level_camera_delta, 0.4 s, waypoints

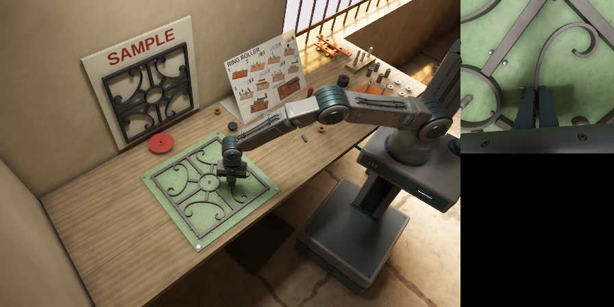R 11 1110 716, 1 100 1, 99 -1 -11, 4. Base. Camera 1134, 0 79 61, 100 0 0

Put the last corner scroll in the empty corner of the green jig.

R501502500500500500510 B500500500
